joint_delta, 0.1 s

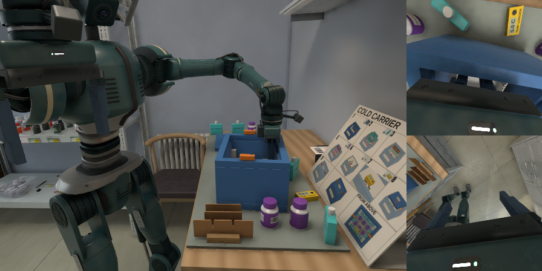R joints -26 113 47 117 -64 97 -138, 354 -325 350, 0 0 -100, 0 -100 0, 110. L joints 91 50 -107 95 -91 74 -117, 483 263 109, 1 1 -100, 30 -96 0, 23. Torso joints 487. Base. Camera 676 -506 445, -48 82 -31, 87 49 -5

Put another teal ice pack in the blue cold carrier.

L502501501501501503500507 B500500500
